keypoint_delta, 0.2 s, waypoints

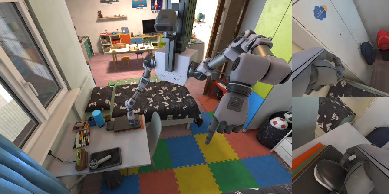R -200 1130 1012, 0 100 0, 25 0 -97, 39, tips 16 9 116, 24 83 118, 5 44 74, -11 40 66, -27 38 60. L 222 377 287, 0 100 0, 58 0 82, 0, tips 32 -78 95, 26 -107 124, 5 -40 64, -11 -38 59, -27 -36 55. Base. Camera 1178, -3 61 79, 100 5 0

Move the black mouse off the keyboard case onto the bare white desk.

R501504500498500505500501496t500500500i500501500m500500501r500501500l500500501 L500500500t500500500i500497498m500500500r500501500l500500500 B500500500
